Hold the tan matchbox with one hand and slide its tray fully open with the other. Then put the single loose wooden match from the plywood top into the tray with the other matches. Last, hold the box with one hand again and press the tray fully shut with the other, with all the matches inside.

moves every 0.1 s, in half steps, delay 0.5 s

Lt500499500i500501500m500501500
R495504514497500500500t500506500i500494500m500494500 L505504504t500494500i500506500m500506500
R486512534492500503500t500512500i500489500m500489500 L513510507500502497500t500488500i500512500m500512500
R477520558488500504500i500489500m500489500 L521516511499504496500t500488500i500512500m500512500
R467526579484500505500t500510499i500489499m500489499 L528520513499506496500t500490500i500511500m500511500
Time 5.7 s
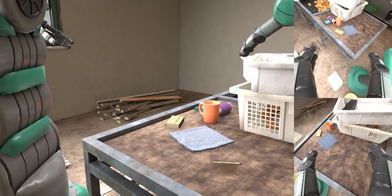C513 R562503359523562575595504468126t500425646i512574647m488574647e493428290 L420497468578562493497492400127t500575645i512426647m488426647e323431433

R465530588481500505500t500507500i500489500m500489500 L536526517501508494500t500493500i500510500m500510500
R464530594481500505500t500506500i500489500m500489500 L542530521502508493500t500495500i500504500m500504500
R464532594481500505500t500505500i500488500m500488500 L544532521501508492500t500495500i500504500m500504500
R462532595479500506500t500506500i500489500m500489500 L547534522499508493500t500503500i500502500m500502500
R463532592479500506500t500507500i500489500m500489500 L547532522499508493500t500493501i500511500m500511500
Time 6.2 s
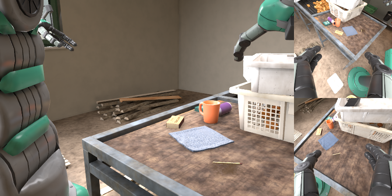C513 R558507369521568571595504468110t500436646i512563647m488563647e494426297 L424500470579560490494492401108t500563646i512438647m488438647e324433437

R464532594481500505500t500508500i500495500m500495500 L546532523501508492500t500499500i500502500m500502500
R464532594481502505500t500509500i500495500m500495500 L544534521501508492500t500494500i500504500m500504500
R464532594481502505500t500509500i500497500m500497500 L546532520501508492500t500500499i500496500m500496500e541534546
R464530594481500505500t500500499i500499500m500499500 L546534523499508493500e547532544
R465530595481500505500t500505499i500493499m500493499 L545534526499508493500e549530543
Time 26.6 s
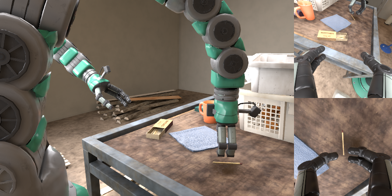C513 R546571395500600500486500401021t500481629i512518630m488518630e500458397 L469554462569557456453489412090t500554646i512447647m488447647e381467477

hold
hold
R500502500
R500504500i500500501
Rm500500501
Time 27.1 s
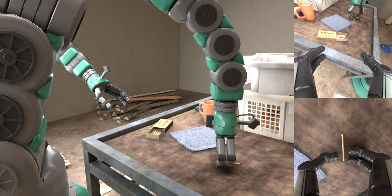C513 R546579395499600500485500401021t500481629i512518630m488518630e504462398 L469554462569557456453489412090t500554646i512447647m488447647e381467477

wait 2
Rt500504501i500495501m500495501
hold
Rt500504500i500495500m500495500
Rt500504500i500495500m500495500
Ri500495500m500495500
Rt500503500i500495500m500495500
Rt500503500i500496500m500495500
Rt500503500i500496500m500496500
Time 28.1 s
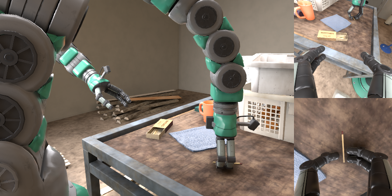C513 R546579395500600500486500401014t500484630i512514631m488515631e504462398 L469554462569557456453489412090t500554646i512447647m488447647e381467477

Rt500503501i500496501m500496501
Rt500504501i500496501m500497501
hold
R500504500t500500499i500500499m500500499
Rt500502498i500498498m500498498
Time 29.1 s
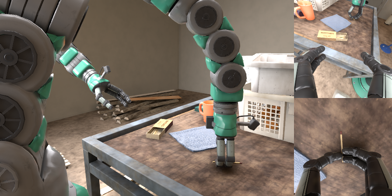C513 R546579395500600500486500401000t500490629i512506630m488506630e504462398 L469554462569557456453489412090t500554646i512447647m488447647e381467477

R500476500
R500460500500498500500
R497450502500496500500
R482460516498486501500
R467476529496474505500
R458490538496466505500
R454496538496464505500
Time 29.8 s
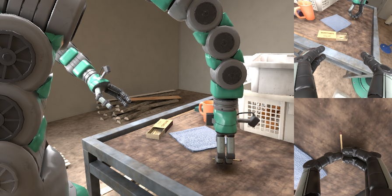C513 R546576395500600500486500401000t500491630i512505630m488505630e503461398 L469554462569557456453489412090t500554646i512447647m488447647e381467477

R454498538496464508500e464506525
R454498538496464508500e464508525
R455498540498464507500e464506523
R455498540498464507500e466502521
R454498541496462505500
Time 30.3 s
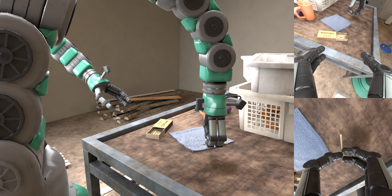C513 R538568402498600498507498400000t500491630i512505630m488505630e494456400 L469554462569557456453489412090t500554646i512447647m488447647e381467477

R454498541498462507500
R455498540498464507500
R455498540496464505500
R455498540496464505500e479492519
R455498540498464507500
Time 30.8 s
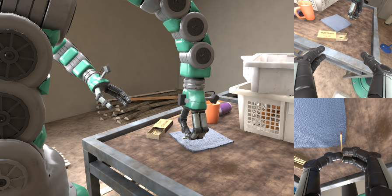C513 R526568413494600493541496409000t500491630i512505630m488505630e483457408 L469554462569557456453489412090t500554646i512447647m488447647e381467477

R455500540498464507500
R455498540498464507500
R454498538498464507500
R457498536496466505500
R467498529498474504500
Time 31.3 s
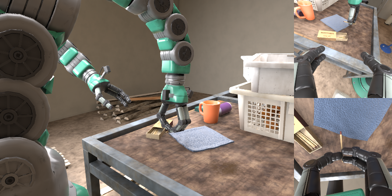C513 R513567424492599487570496429000t500491630i512505630m488505630e475457414 L469554462569557456453489412090t500554646i512447647m488447647e381467477

R476498521500482503500
R489498511500492503500
hold
hold
R500502500500500500500
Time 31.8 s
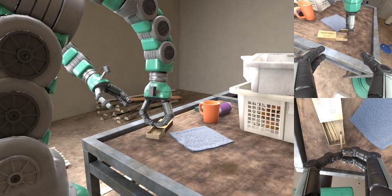C513 R501567435492598481590499456000t500491630i512505630m488505630e467458419 L469554462569557456453489412090t500554646i512447647m488447647e381467477

hold
hold
R502512499
R503526500
R502532503500502500500
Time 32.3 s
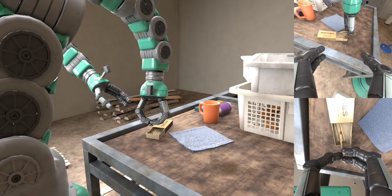C513 R499566437492598481592500461000t500491630i512505630m488505630e465459420 L469554462569557456453489412090t500554646i512447647m488447647e381467477

R504530505
R506520511
R508510517
R509504521
R509502521e522496508
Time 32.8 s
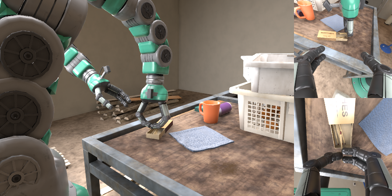C513 R500570437492598480592500461000t500491630i512505630m488505630e466460421 L469554462569557456453489412090t500554646i512447647m488447647e381467477

R510502523503500500500
R508502519
R504502512502500499500
hold
hold
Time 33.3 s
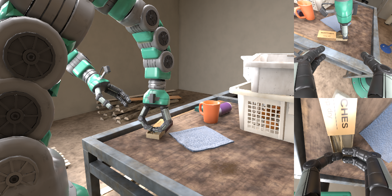C513 R502574441492598480592500461000t500491630i512505630m488505630e470464423 L469554462569557456453489412090t500554646i512447647m488447647e381467477

R499500498t500504497i500498499m500498499
hold
hold
Rt500502499i500499500m500499500
Rt500500501i500499500m500499500
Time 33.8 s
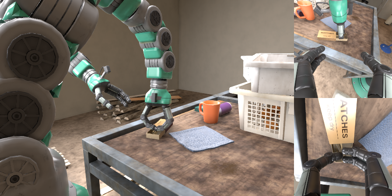C513 R503574444492598482592500461000t500491630i512505630m488505630e474464425 L469554462569557456453489412090t500554646i512447647m488447647e381467477

R500498500t500499500i500501500m500501500
Rt500498500i500502500m500502500
R500500500t500497500i500503500m500503500
Rt500494500i500508500m500508500
Rt500496500
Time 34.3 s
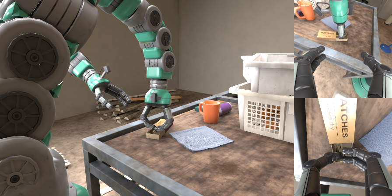C513 R503574444492598482592500461000t500491629i512505631m488505631e474464425 L469554462569557456453489412090t500554646i512447647m488447647e381467477

Ri500506500m500506500
hold
hold
hold
hold
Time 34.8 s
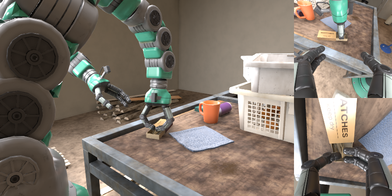C513 R503574444492598482592500461007t500486630i512510630m488510631e474464425 L469554462569557456453489412090t500554646i512447647m488447647e381467477

R500498500
hold
R500498500
hold
hold
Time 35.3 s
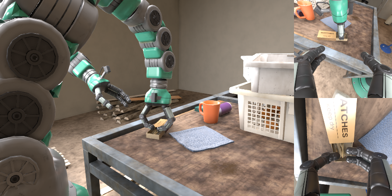C513 R503574444492598482592500461012t500485630i512514631m488514631e474464425 L469554462569557456453489412090t500554646i512447647m488447647e381467477

hold
hold
hold
hold
R500486500t500497500i500503500m500503500
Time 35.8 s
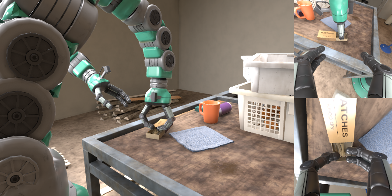C513 R503574444492598482592500461013t500485630i512514631m488514631e473464424 L469554462569557456453489412090t500554646i512447647m488447647e381467477

R501472502t500491500i500508500m500508500
R503464508502500499500t500486500i500514500m500514500
R507466515506500498500t500483502i500517502m500517502
R514476535512500496500t500484507i500517508m500517508
R521490552517500492500
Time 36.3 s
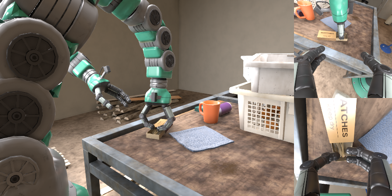C513 R503573444492598482592500461013t500485630i512514631m488514631e473464424 L469554462569557456453489412090t500554646i512447647m488447647e381467477

R524496560519500492500m500507505
R521498560519500492500
R518498552518500494500
R514498540515500493500
R506500521
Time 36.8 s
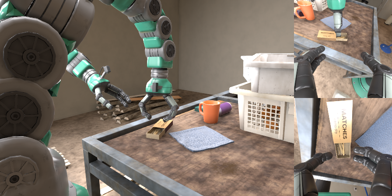C513 R505566450495599488592500461052t500465634i512534635m488534635e473458423 L469554462569557456453489412090t500554646i512447647m488447647e381467477

Rt500499500
R501500502
hold
hold
hold
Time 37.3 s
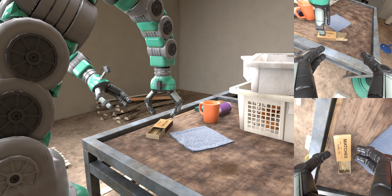C513 R511565463501600502592500460059t500462637i512538639m488538638e475458424 L469554462569557456453489412090t500554646i512447647m488447647e381467477

hold
hold
hold
hold
hold
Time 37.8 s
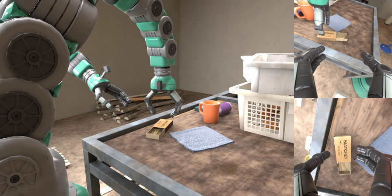C513 R511565464501600503592500460060t500461637i512538639m488538638e475458424 L469554462569557456453489412090t500554646i512447647m488447647e381467477

R500520500
R500538500500498500500
R498540501
R497532500
R499528498
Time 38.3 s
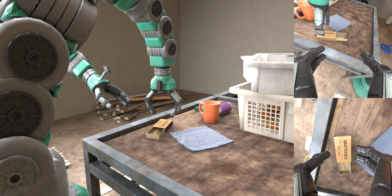C513 R511565464501600503592500460060t500461637i512538639m488538638e475458424 L469554462569557456453489412090t500554646i512447647m488447647e381467477

R502524499
R502514499
hold
hold
R500502500t500502498i500497496m500497496
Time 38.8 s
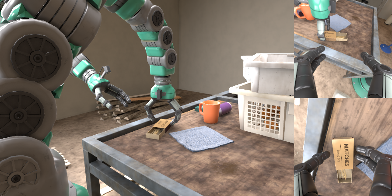C513 R511574464501600503592500461060t500461637i512538639m488538638e477463426 L469554462569557456453489412090t500554646i512447647m488447647e381467477

R500504500t500505493i500495493m500495493
R500506500m500495493
Ri500496495m500495495
R500504500t500502498i500496498m500495498
Rt500501499i500496499
Rt500499504i500496500m500499500
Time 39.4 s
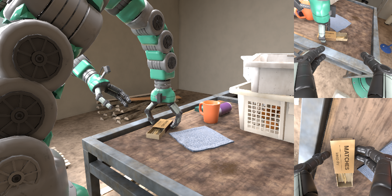C513 R511577464501600503592500461059t500461637i512537638m488537638e477465427 L469554462569557456453489412090t500554646i512447647m488447647e381467477

Rt500500503i500499499
Rt500503502i500499499m500498499
Rt500506499i500498499m500496499
Rt500507498i500497499
Ri500495499m500495499
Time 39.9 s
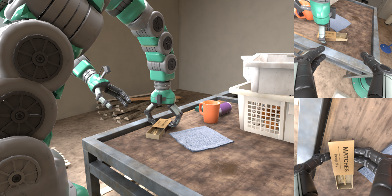C513 R511578464501600503592500461048t500466630i512530631m488530631e477466427 L469554462569557456453489412090t500554646i512447647m488447647e381467477

Rt500506497
Rt500506497
hold
hold
hold
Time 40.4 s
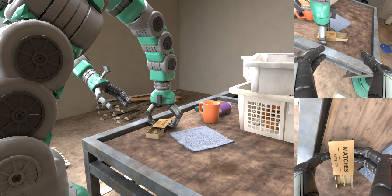C513 R511578464501600503592500461046t500466633i512530631m488529630e477466427 L469554462569557456453489412090t500554646i512447647m488447647e381467477

hold
hold
Le510490500
hold
Le519486498
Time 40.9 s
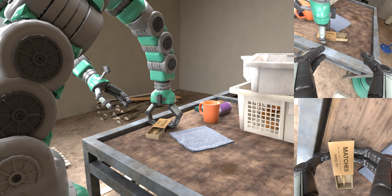C513 R511578464501600503592500461046t500467631i512529631m488529630e477466427 L469554462569557456453489412090t500554646i512447647m488447647e381467477

hold
Le520488497
Le522486496
Le522488496
Le521490494
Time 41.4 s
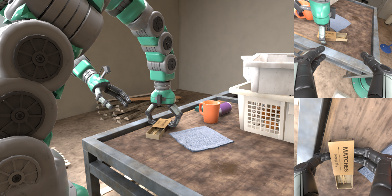C513 R511578464501600503592500461046t500467631i512529631m488529630e477466427 L469554462569557456453489412090t500554646i512447647m488447647e382466477

Le521490494
Le519490492
Le519492492
L500500500e521492491
Le523494490
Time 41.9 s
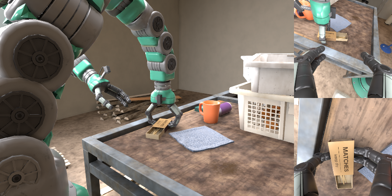C513 R511578464501600503592500461046t500467631i512529631m488529630e477466427 L469554462569557456453489412090t500554646i512447647m488447647e388463475

Le523494490
Le523496487
Le523496487
Rt500506497i500496500m500496500 Le522498486
Le522500486
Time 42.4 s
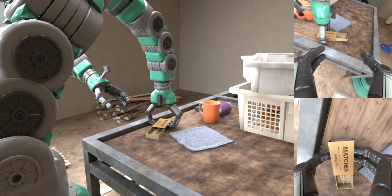C513 R511578464501600503592500461046t500467631i512529631m488529630e477466427 L468554462569557456453489412090t500554646i512447647m488447647e393460473

L502502493e521500481
L506508472500496500500e516498475
L512512447500492500500
L518516425500488500500
L522520414500486500500
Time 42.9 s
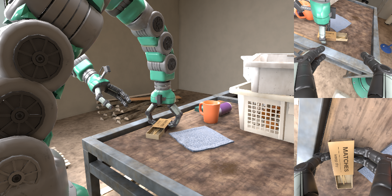C513 R511578464501600503592500461046t500467631i512529631m488529631e477466427 L468554462569557456453489412090t500554646i512447647m488447647e400459469

L522524407498486501500
L524522408498486501500e495516471
L532520417500490500500e504520476
L539520429501494502500
L548518448501496502500
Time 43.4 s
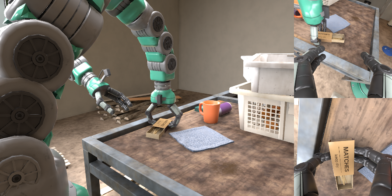C513 R511578464501600503592500461046t500467630i512530632m488530631e477466427 L471556452572557460459489410090t500554646i512447647m488447647e403458462

L551518458
L548520468
L544524476
L536528487
L530526499502496499500
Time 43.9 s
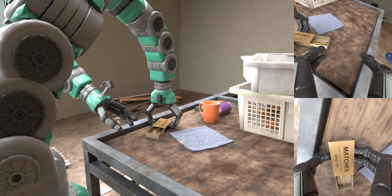C513 R511578464501600503592500461046t500467630i512530632m488530631e477466427 L479562429576557468469489406090t500554646i512447647m488447647e403464455

L527516515504486499500
L525508526509480498500
L524504534510476497500
L527504538512474499500
L528506539512472499500
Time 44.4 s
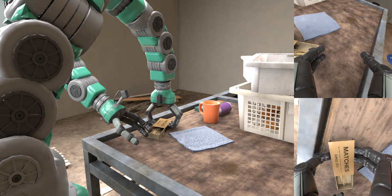C513 R511578464501600503592500461046t500467630i512530632m488530631e477466427 L491569420575558469469489405090t500554646i512447647m488447647e415471451

L527504538510474497500
L521504534509478498500
Rm500494498 L516504528507484499500
L512502521504490499500
L508500517
